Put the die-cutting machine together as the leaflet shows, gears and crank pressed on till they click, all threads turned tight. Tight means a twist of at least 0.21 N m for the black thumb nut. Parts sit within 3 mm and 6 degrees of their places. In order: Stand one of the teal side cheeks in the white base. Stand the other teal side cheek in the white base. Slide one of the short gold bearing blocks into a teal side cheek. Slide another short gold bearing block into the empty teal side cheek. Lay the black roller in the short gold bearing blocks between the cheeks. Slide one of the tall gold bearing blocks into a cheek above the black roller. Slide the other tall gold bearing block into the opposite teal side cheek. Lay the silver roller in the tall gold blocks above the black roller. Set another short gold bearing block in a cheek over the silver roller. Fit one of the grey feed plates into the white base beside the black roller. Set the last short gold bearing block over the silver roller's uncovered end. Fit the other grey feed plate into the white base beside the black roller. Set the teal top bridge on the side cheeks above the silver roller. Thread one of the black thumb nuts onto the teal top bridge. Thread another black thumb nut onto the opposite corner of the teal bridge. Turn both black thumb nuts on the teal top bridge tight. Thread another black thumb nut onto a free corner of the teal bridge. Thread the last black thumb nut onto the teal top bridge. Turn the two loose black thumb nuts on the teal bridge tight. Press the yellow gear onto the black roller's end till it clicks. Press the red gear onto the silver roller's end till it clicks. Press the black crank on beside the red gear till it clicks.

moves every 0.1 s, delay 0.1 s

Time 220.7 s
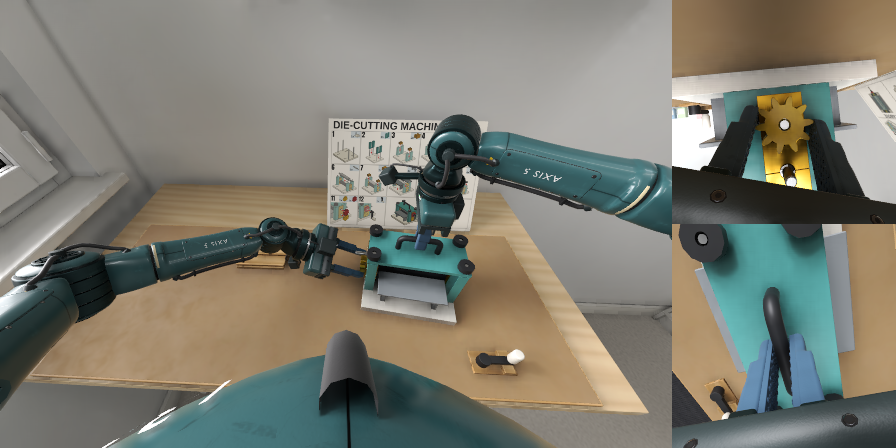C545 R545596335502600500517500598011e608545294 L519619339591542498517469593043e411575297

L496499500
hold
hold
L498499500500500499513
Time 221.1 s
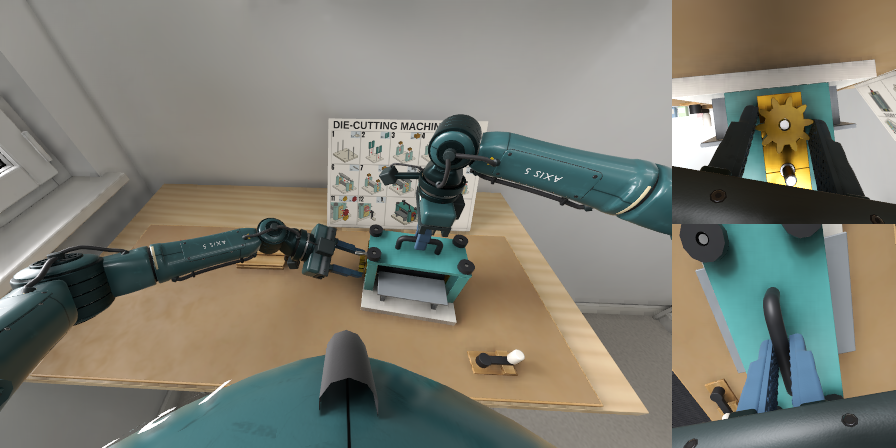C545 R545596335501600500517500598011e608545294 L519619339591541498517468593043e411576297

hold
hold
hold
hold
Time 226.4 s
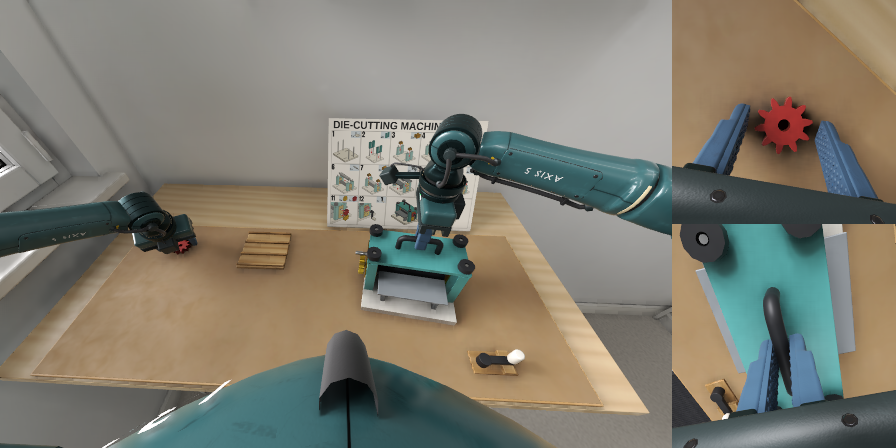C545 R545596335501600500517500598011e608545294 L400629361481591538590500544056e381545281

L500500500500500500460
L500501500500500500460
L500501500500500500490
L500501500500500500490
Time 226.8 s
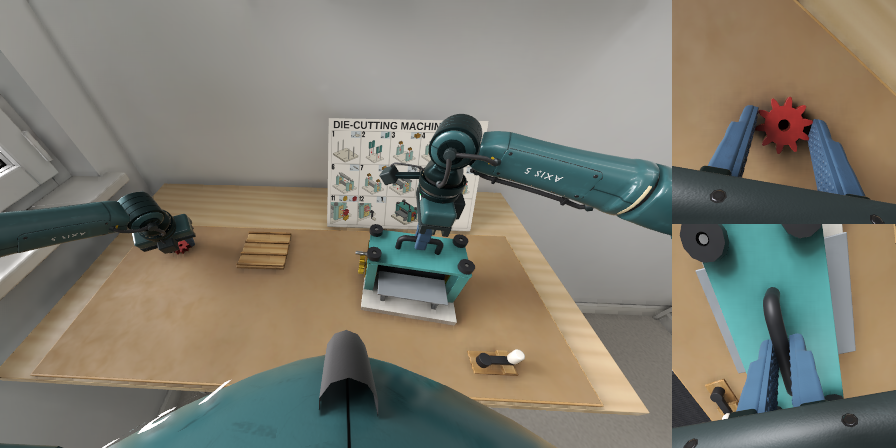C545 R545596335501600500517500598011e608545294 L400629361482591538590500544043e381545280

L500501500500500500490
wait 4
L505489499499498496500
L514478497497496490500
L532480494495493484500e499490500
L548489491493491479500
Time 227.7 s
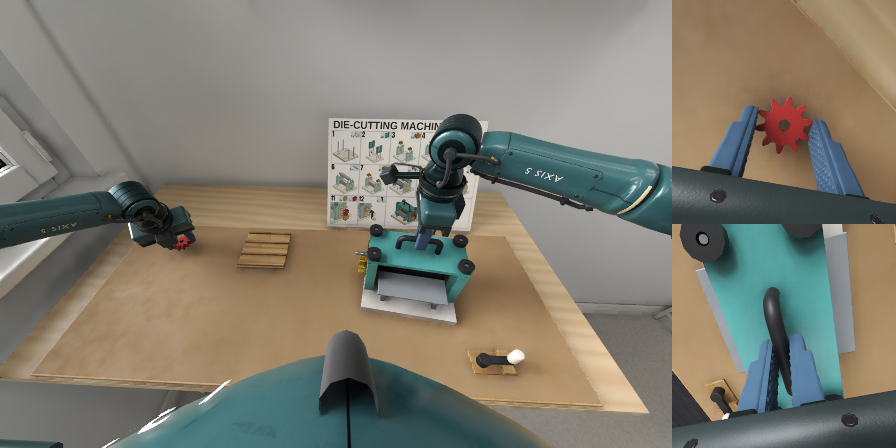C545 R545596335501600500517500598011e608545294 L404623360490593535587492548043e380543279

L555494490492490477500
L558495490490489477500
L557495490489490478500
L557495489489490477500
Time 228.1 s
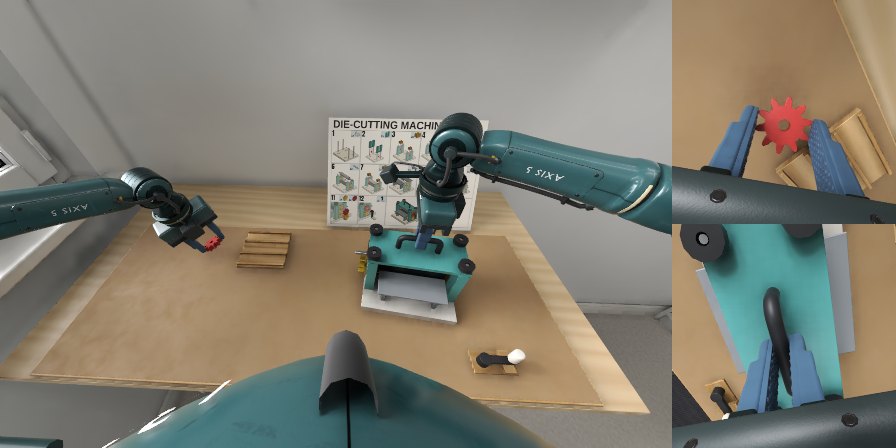C545 R545596335501600500517500598011e608544294 L429620356518596522572472564043e382542282

L555495489488490478500
L556494489487490478500e511506513
L557493489486490479500
L555493489485491480500
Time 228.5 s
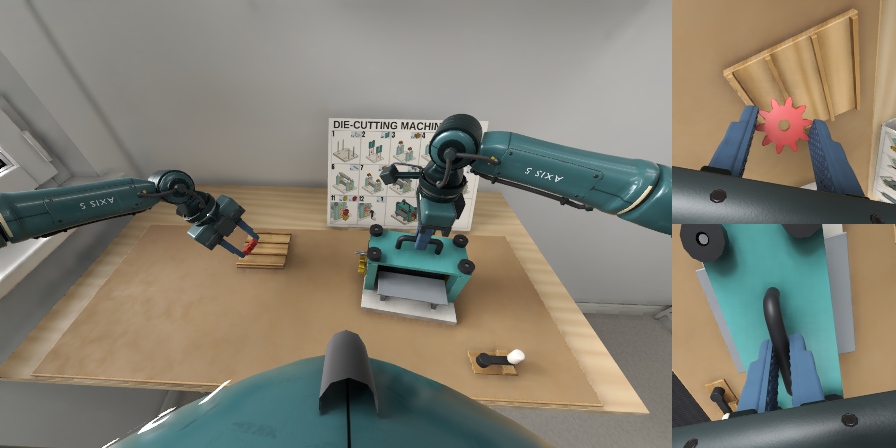C545 R545596335501600500517500598011e608545294 L454617351546588508550466579043e386546287

L555493490484492480500
L555492490484492480500
L555491489483492481500
L554491489483493481500
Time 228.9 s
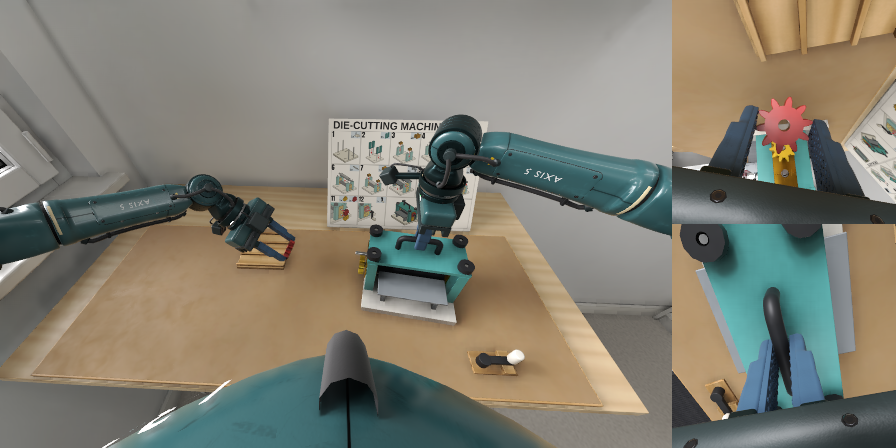C545 R545596335501600500517500598011e608545294 L478614346570571495530476592043e392553293

L553491490482494482500
L554491490482495482500e524521511
L549493491487497487500
L541496492492498492500
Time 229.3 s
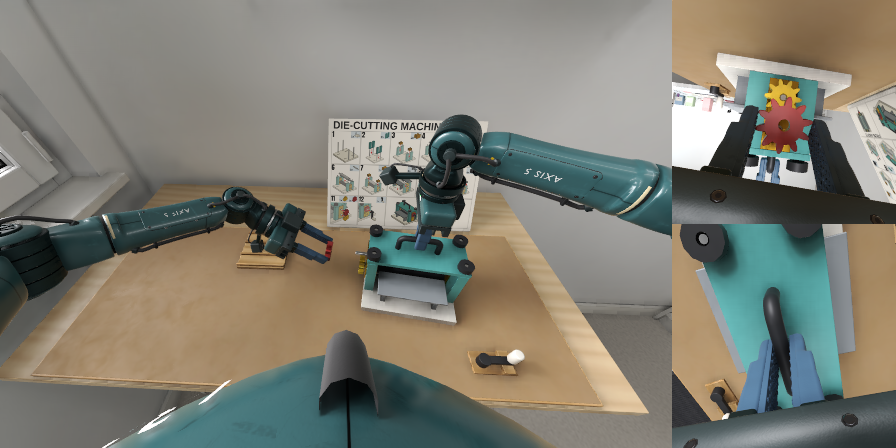C545 R545596335501600500517500598011e608545294 L502610341587547486519496598043e402562298

L524497495496499496500
hold
hold
hold
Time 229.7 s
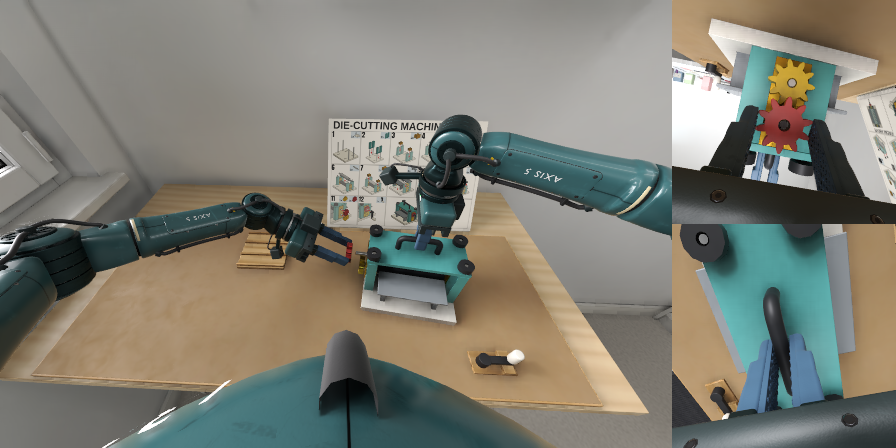C545 R545596335501600500517500598011e608545294 L511609340589542484517500598043e407566300

L503500500
L505499501501501500500
L506499500
L505499499
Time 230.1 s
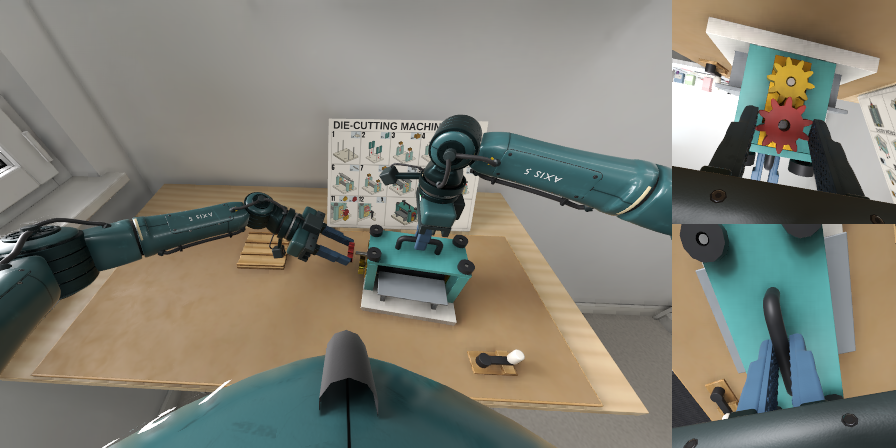C545 R545596335501600500517500598011e608545294 L512609340589542484518499598043e408566300

L507500499
L509500499
L510500498
L509499498
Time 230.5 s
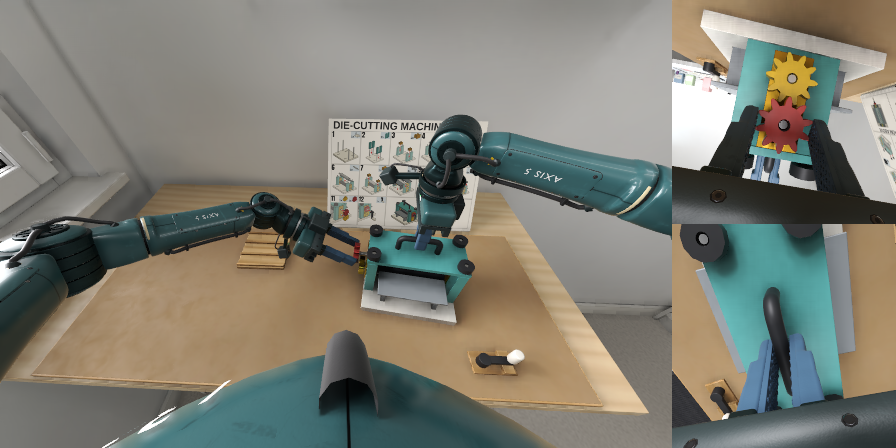C545 R545596335501600500517500598011e608545294 L515609339589542484518499598043e410566301

L505500499
L502500500
hold
hold
L503500499
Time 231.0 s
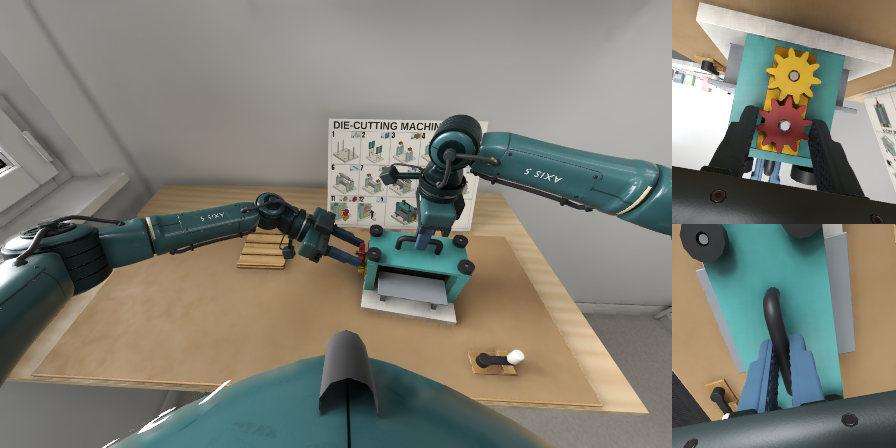C545 R545596335501600500517500598011e608545294 L517609339589542484518499598043e412566302

R499501500 L507500499
R497503500 L509500498
R496505501 L510500498
R494506501 L515499497
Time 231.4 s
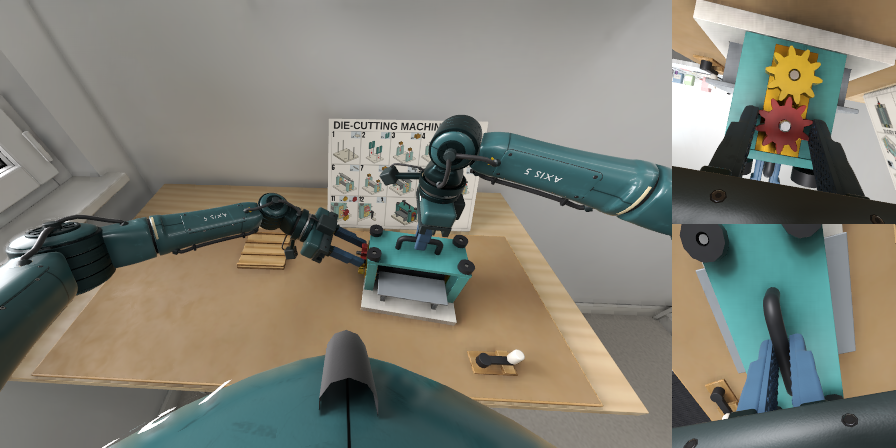C545 R545596335501600500517500598011e609545294 L519609339589543484518499598043e413566303

R493506501 L518499496
R491506501 L521499496
L524499495
R490506502
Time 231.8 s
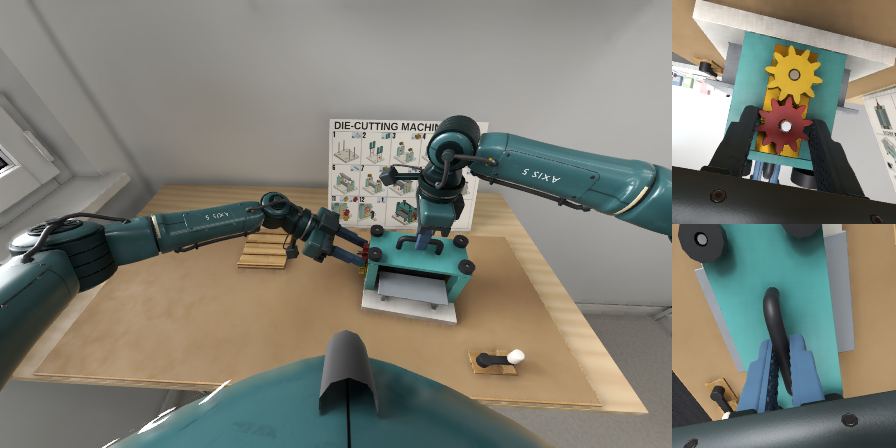C545 R546597335503600500518500598012e609545295 L520609339588544484518499598044e414566304

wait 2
R492505501
hold
R493506501 L518499496
R494506501 L513499497
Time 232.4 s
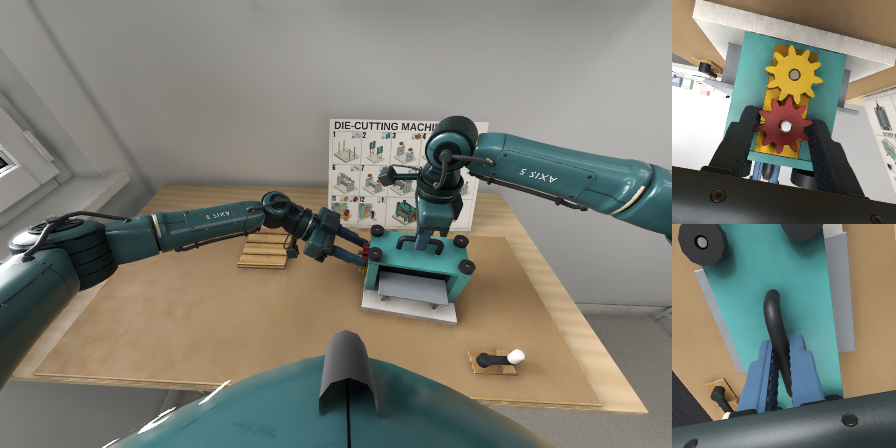C545 R546597335503600500518500598011e608545295 L520609339588544484518499598043e414566304

R496504501 L508499498
R498502500 L504499499
R499500500 L500499499
R500500500 L496499500
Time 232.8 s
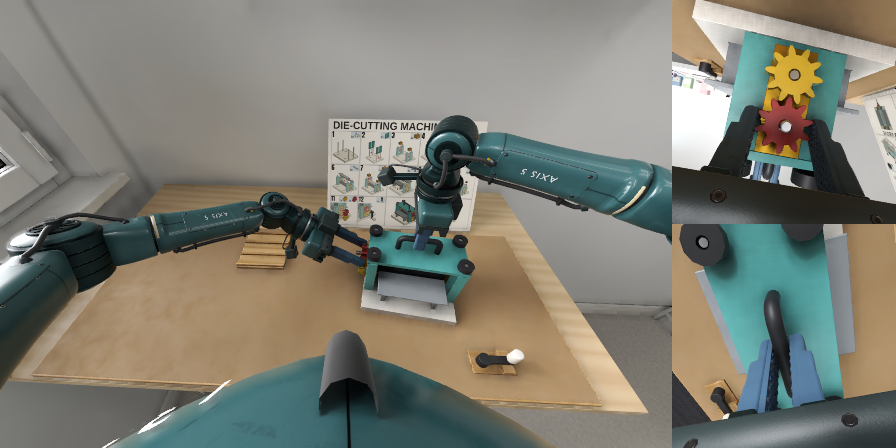C545 R545597335502600500517500598011e608545295 L519609339589544484518499598043e413566303

hold
R500499500 L497499500
hold
hold
hold
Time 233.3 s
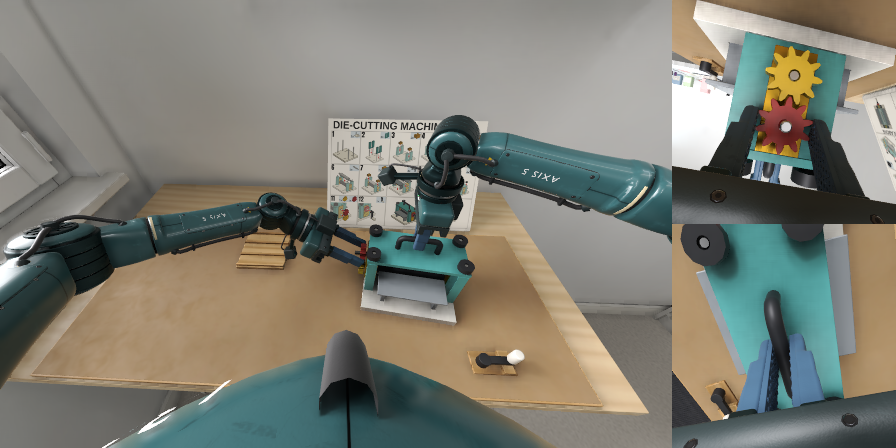C545 R545597335501600500517500598011e608545294 L519609339589543484518499598043e412566302

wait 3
L497499500499501499513
hold
hold
L500500499500500500500
hold
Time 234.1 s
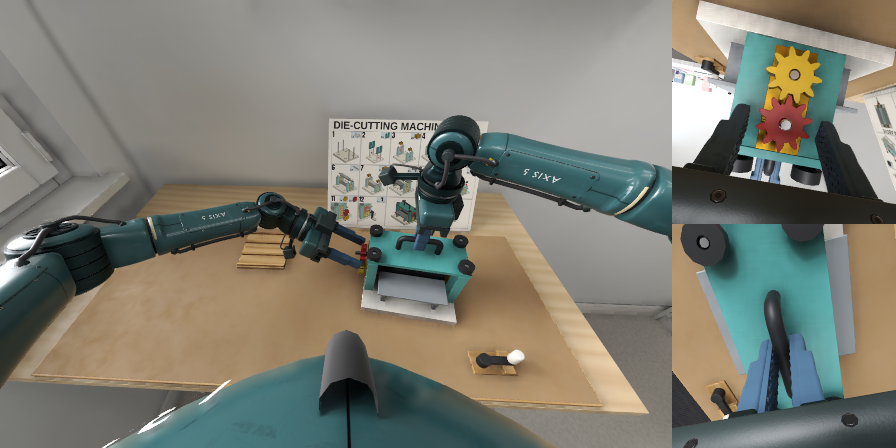C545 R545597335501600500517500598011e608545294 L518609339589542483519500598056e412567302

L500500500
L494498501501500500500
L484494503502501500500
L482484504510505500500
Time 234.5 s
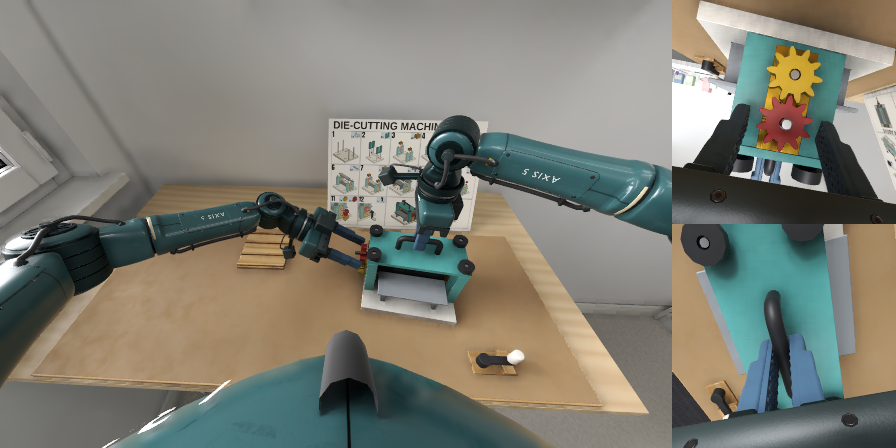C545 R545597335501600500517500598011e608545294 L517608339589543484518499598056e411566302

L489469502522511500500
L501463495530515501500e491474504
L511467485533517502500
L518476475533518502500
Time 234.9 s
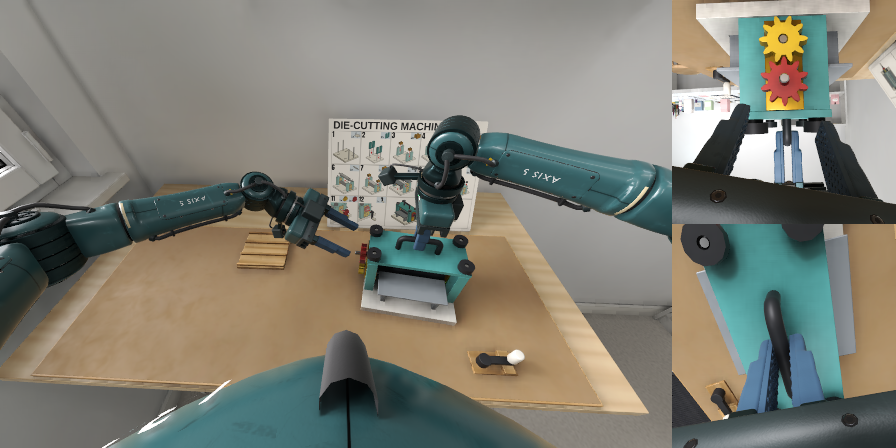C545 R545597335501600500517500598011e608545294 L513597339587548485532471590056e406559302

L523487469531518501500
L526495466531519502500
L527499465531521502500
L526500465529521502500e520483513
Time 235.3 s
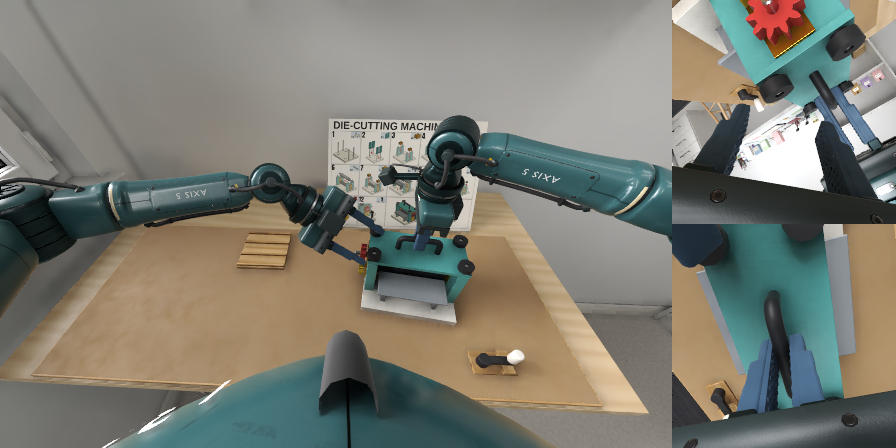C545 R545597335501600500517500598011e608545294 L522590325581557487554435554056e408552305

L526501465529521502500
L526501465529522503500
L526501466528523503500
L528504467528524503500
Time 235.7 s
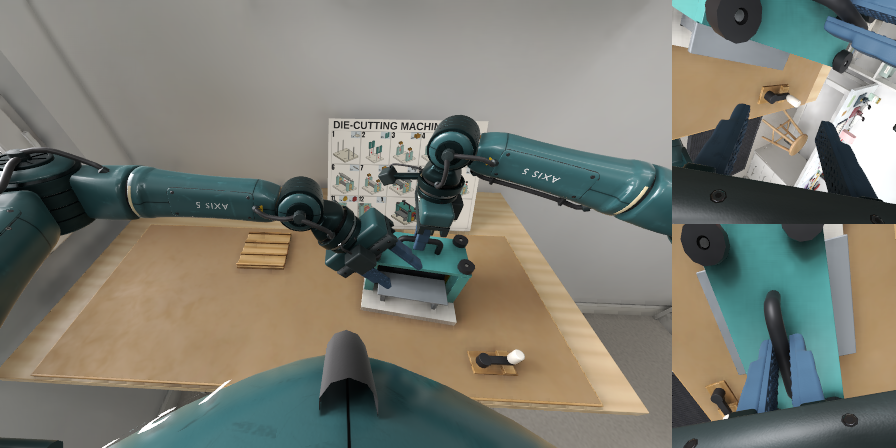C545 R545597335501600500517500598011e608545294 L534590310575565489566425501056e418544311

L530508470527524504500
L532511474527524504500
L533517478526525504500
L534522484525526504500
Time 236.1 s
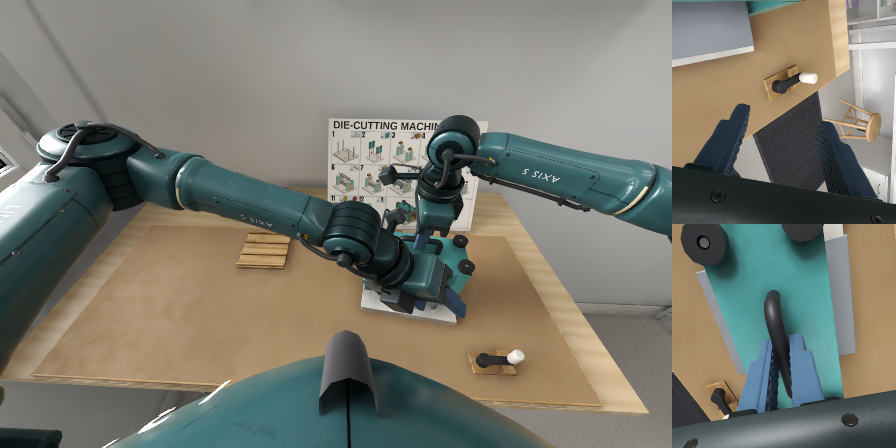C545 R545597335501600500517500598011e608545294 L547594296568573492559440447056e438539316

L534526489525527504500
L532527493523527505500
L532529494523528505500
L531529495522527505500
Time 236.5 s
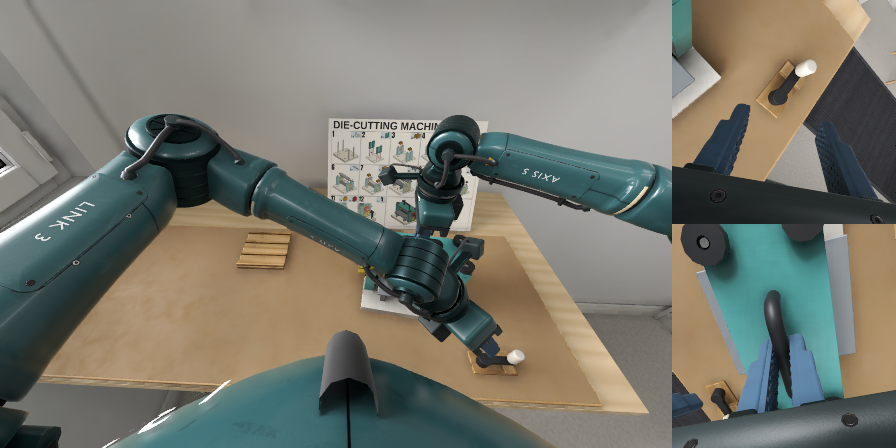C545 R545597335501600500517500598011e608545294 L562605290560580495532470410056e461537314

L528526497519525505500e540506486
L520518498514519504500e526513489
L508508498e508510496
L501501500
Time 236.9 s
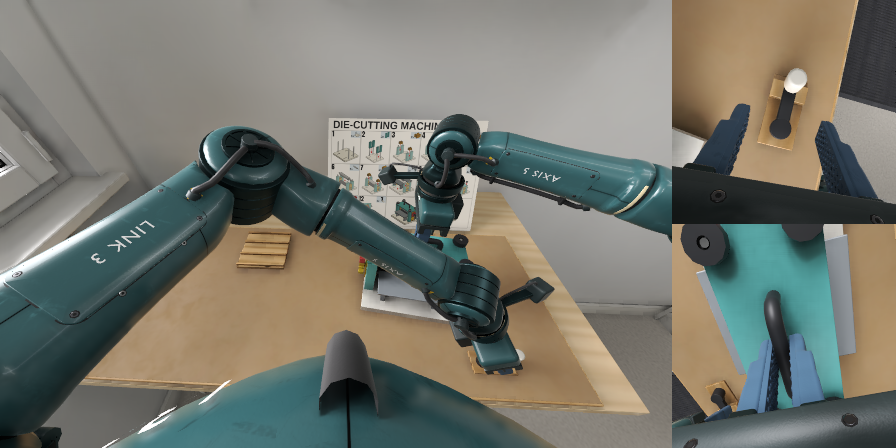C545 R545596335501600500517500598011e608545294 L574616289553585497497499400056e478539309

hold
L500500500500500500500
hold
hold
L498507499500500500480
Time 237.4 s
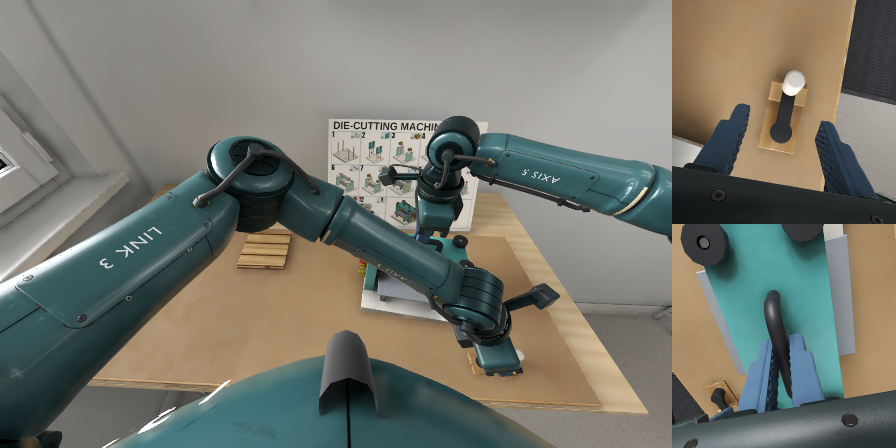C545 R545597335501600500517500598011e608545294 L574617289553585498496500400056e479541308

L497515498
L498520497
L498521498500501500500e498520499
L499517499e496522499
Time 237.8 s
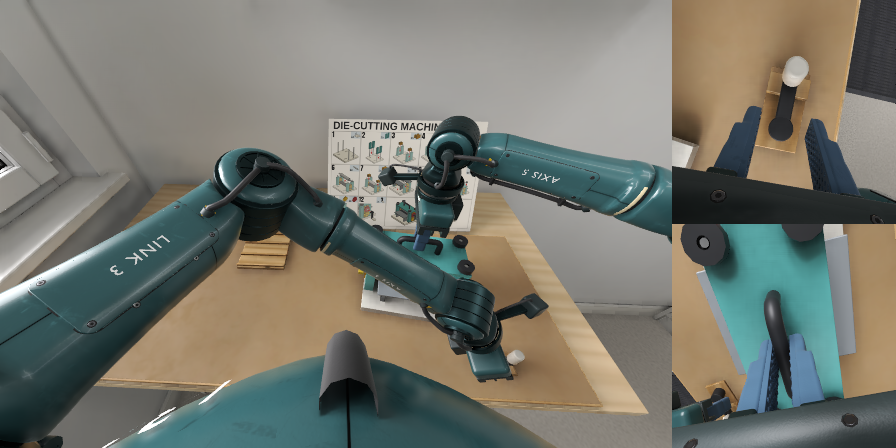C545 R545597335501600500517500598011e608545294 L573624288553585498495500400036e479544308

L499512501e496517499
L500506500
hold
hold
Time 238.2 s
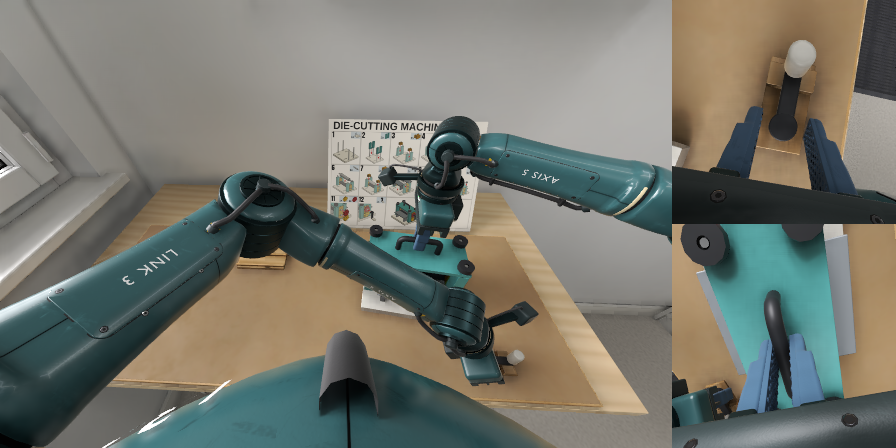C545 R545597335501600500517500598011e608545294 L573628288553585497495500400036e478551308

hold
L500500500500500500464
hold
hold
hold
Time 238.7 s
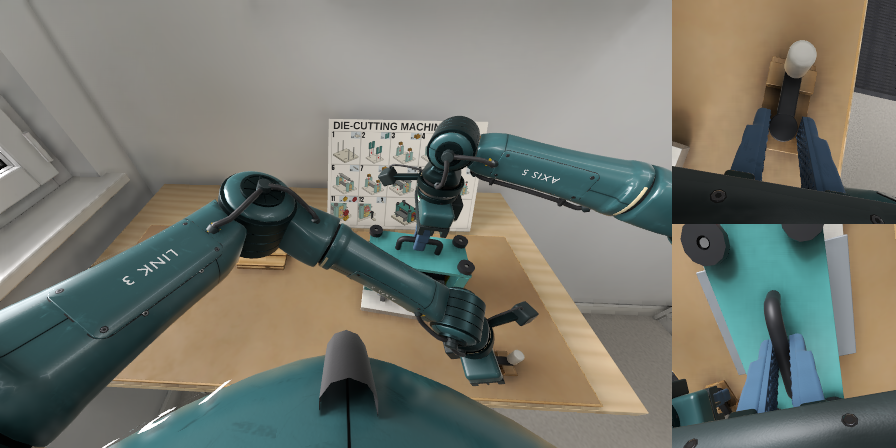C545 R545597335501600500517500598011e608545294 L573628288553585497495500400022e478551307

hold
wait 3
L493490498497496499500
L484481497493490498500
L471480495487481497500
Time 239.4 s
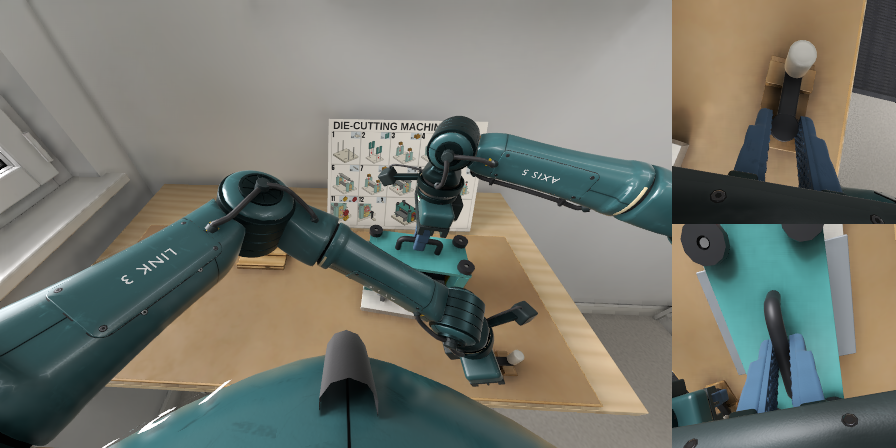C545 R545597335501600500517500598011e608545294 L572627287553585497497498400021e476550308

L462484492481474496500
L457486491477471496500
L456486491476470496500
L457487493476471497500
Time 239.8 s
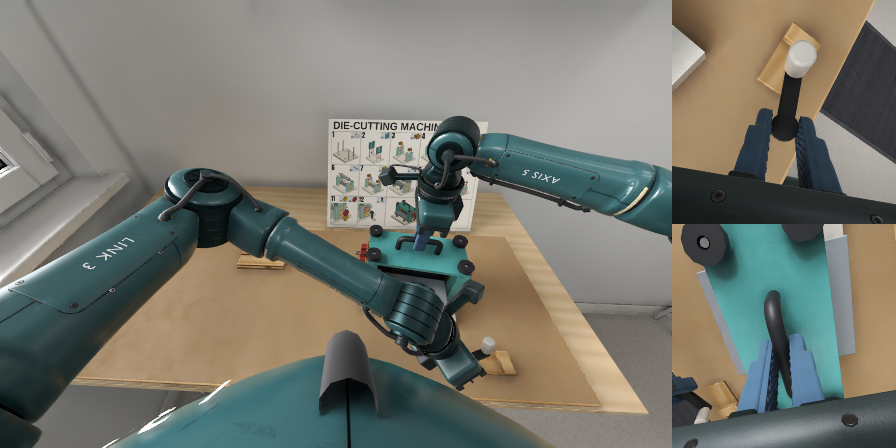C545 R545597335501600500517500598011e608545294 L556619284559581495531472409021e457554313

L456488497475471497500
L456490503475472497500
L455493508474473497500
L457495514473474497500
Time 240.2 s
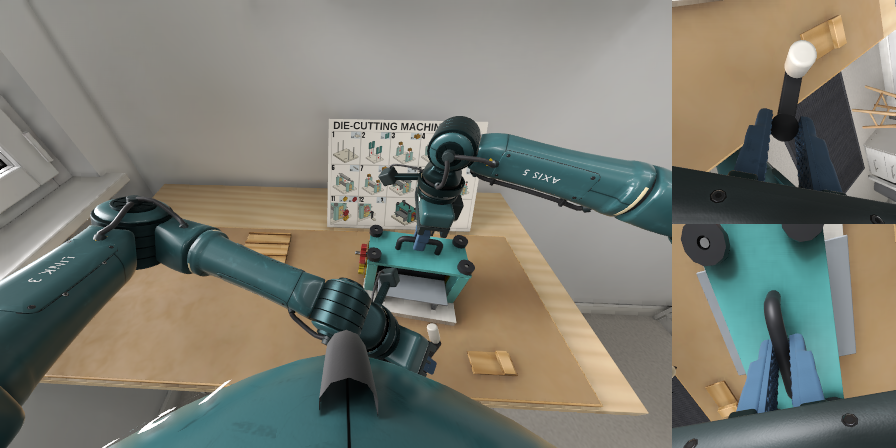C545 R545597335500600500517500598011e608545294 L537613283565576493562442447021e430563310

L460497520473474498500
L462499526473474498500
L465499529473475498500
L470499534472476498500
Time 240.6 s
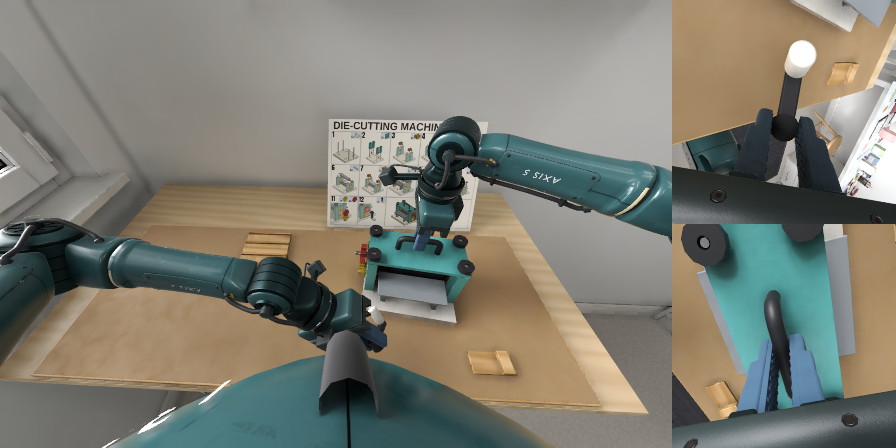C545 R545597335500600500517500598011e608545294 L519611292571570490570429503021e405564299

L475500538471476499500
L481500540471477499500
L487499543470477499500
L492498544470478499500
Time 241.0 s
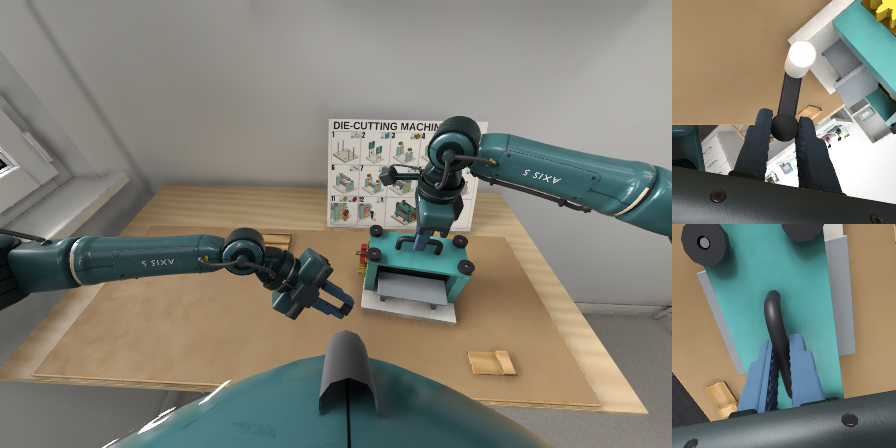C545 R545597335500600500517500598011e608545294 L508611309576564488558442557021e396562293

L496499545470478499500
L498499545469478499500
L500498543470480500500
L508499533478486500500
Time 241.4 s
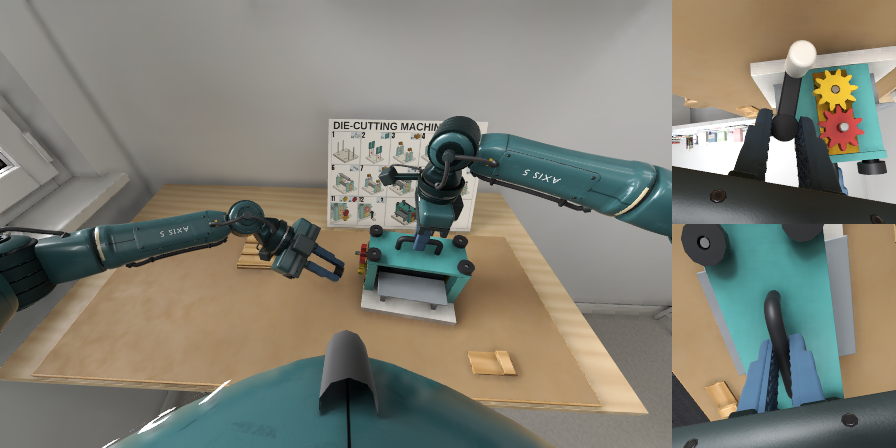C545 R545597335500600500517500598011e608545294 L505610329581556486532478592021e400564295

L516499520488492500500
L513499509495496500500
L504500503
hold
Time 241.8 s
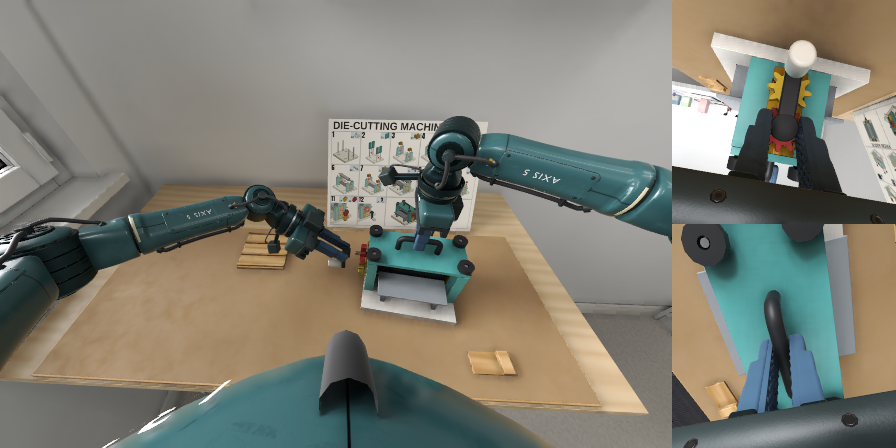C545 R545597335500600500517500598011e608545294 L510610340584553485518500598021e408566300

hold
L503500499501501499500
L507500499502501498500
L507500499501501498500
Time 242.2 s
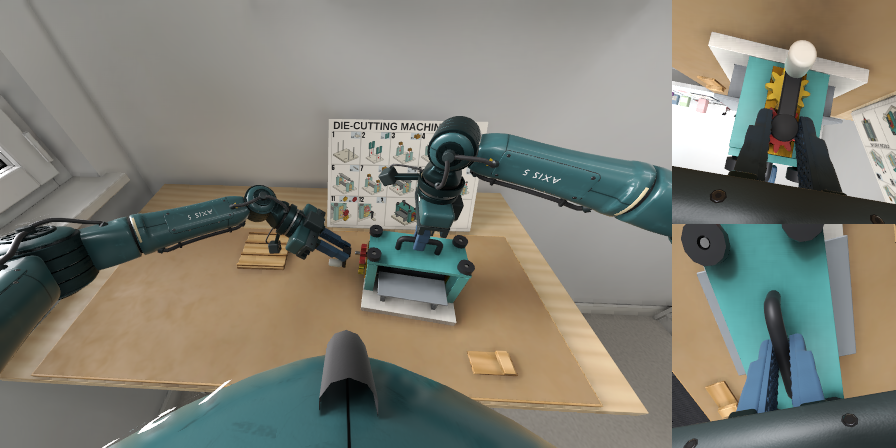C545 R545597335500600500517500598011e608545294 L511610340584552485518499598021e408566300

L505500500
L505500499
L506500498
L505500498
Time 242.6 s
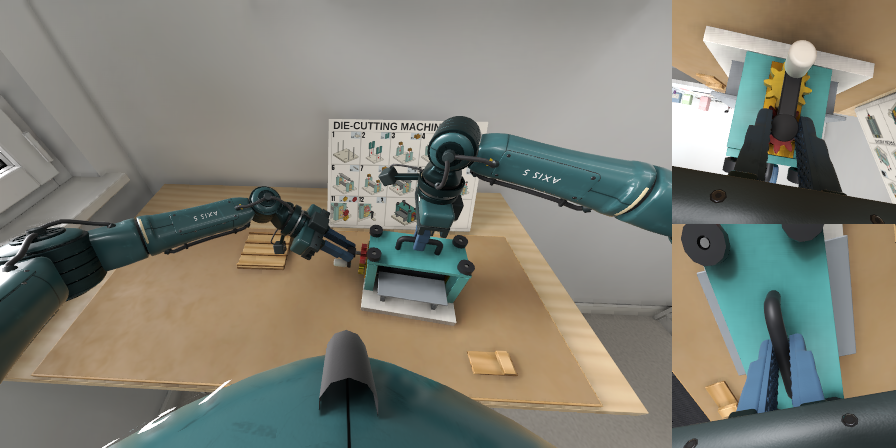C545 R545597335500600500517500598011e608545294 L513610340585551485519498598021e410567301

hold
L500500500
hold
L500500500
R499499500 L503500499e502497503
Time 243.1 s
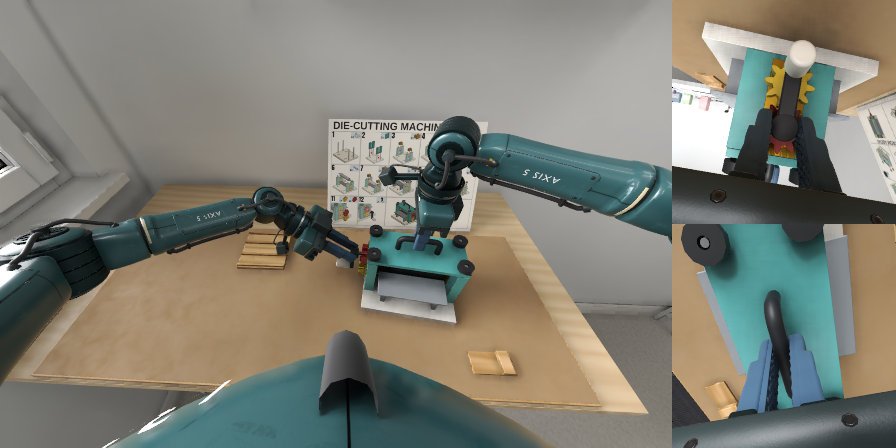C545 R545597335500600500517500598011e608545294 L514610339585551485519498598021e411567301

R498500501 L507500499
R497502501 L509500498
R496504501 L510500498
R494505501 L515500497
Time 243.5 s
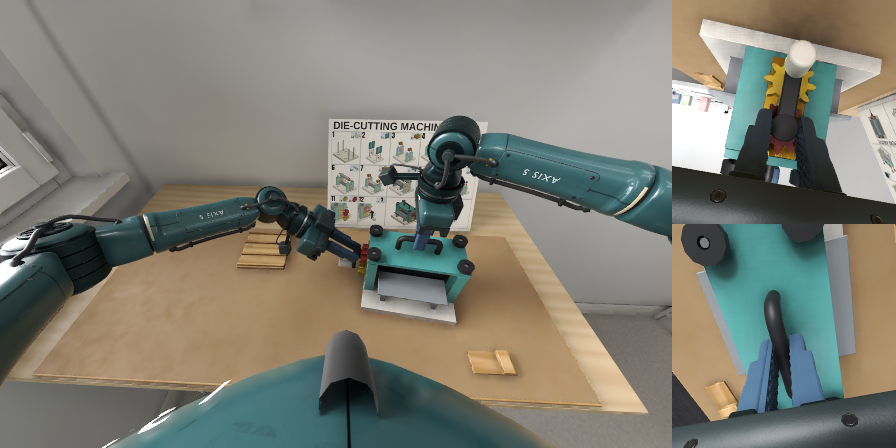C545 R545597335501600500517500598011e608545295 L516610339584552485519498598021e412566302

R492505501 L519500496
R491505502 L521500496
R490505502 L523500495
hold
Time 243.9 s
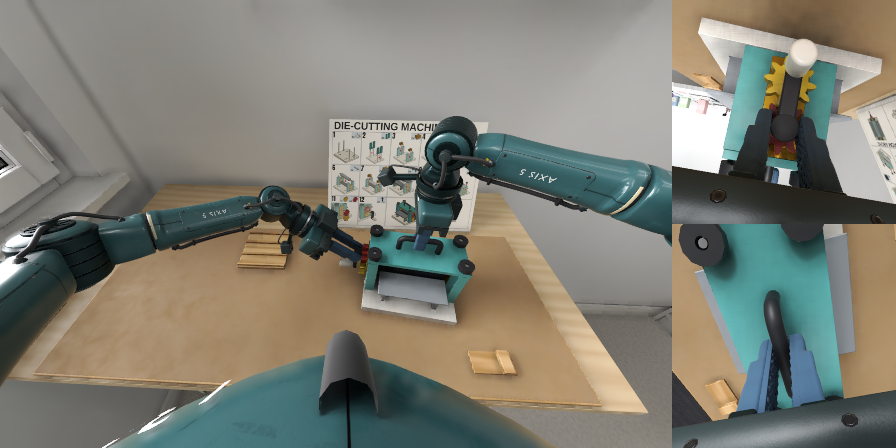C545 R545597335503600500518500598012e608545295 L517610340584553485518498598021e413566303

hold
hold
R492505501 L517500496
R493505501 L512500497
R495503501 L508500498
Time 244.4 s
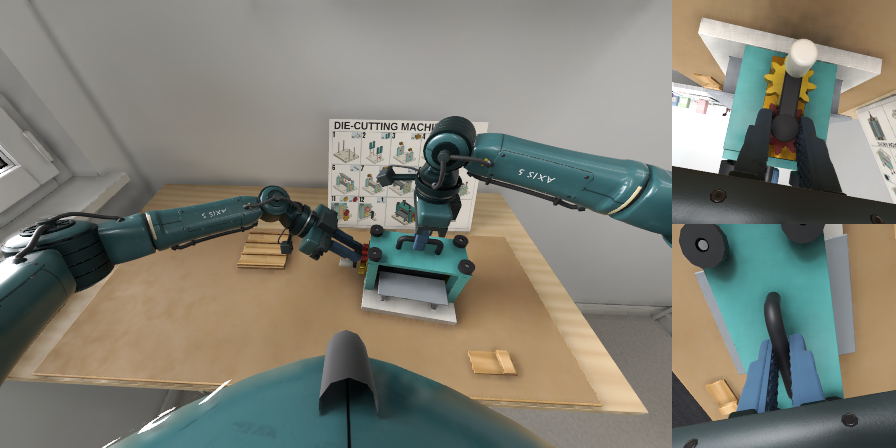C545 R545597335503600500518500598011e608545295 L517609339584553485518498598021e413566303

R497501500 L503500499
R498500500 L500500499
R499499500 L496500500
hold
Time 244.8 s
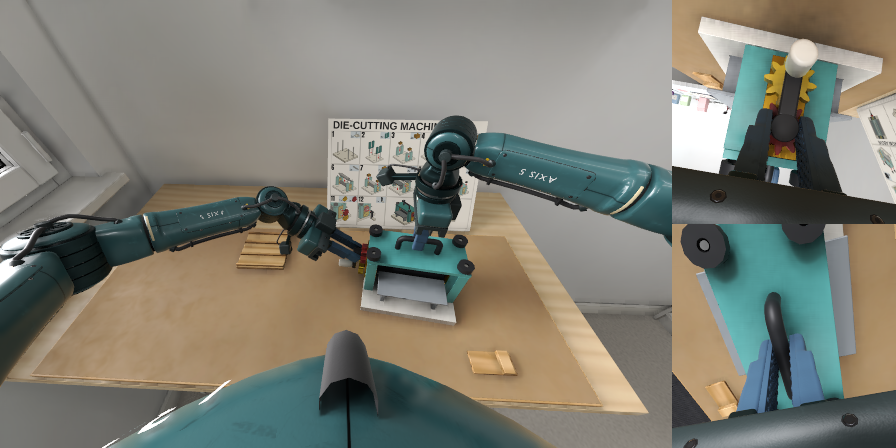C545 R544597335501600500517500598011e607545295 L516609339584552485518498598021e411566302

hold
L498500500
hold
R499499500500500501523 L498500500500500500513
hold
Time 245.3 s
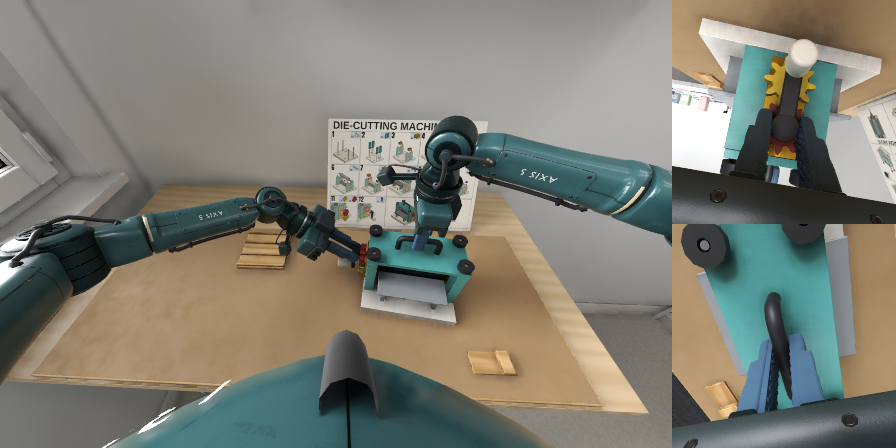C545 R544597335501600500517500598013e607545295 L516609339584551485518498598021e411566302

hold
hold
hold
hold
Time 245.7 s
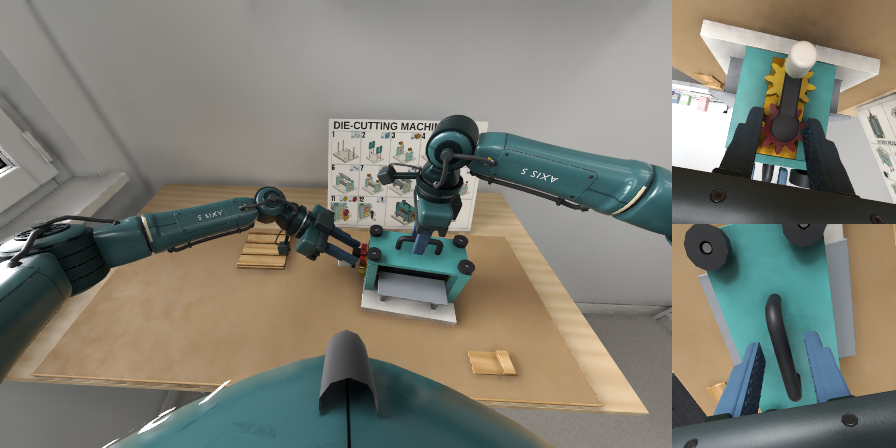C545 R544597335500600500517500598034e608545295 L515609339584551485518498598034e411566302

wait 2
R501498500 L498500500
R503488500 L487500502
R507478500 L474499503
R522477499 L463496503
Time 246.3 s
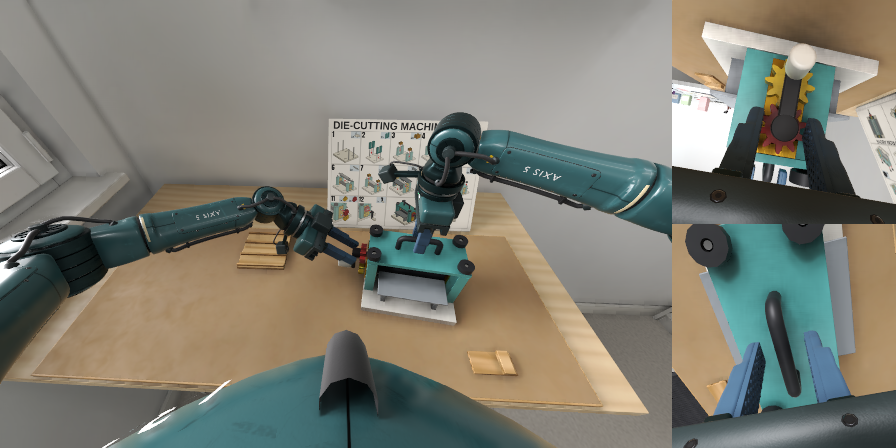C545 R545594335500600500517500598034e608544294 L513609339584552485518498598034e409566301

R538480499 L456493502
R546483498 L453492501
R547484498e526489473 L452491501
R546485498 L453491501e477489484
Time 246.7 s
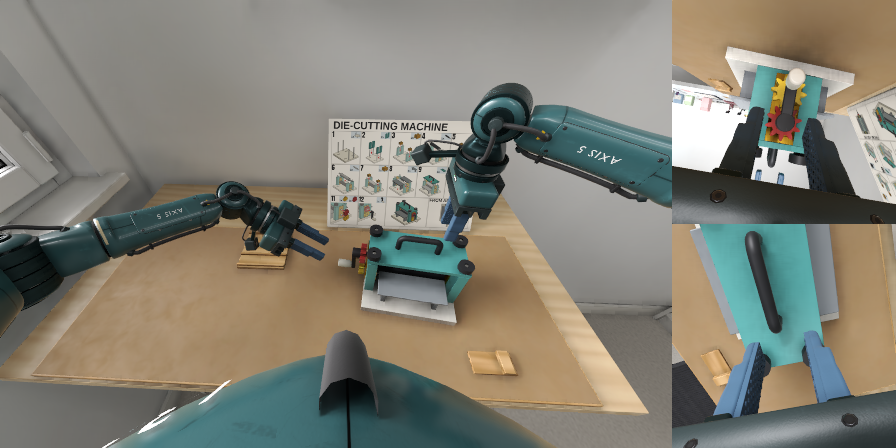C545 R559585334500600500518500598034e617540287 L495607341585551486518498598034e398564294

R546485499 L453491502e480488485
R542487499 L458492502
R535489499 L465494501
R520494500 L480497500
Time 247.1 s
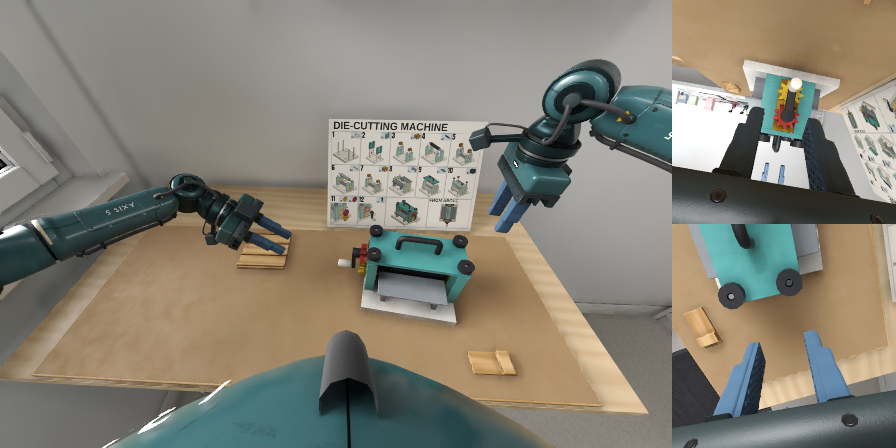C545 R579579334500600500517500598034e626537275 L475603342585551486518498598034e389560287

R506498500
hold
hold
hold
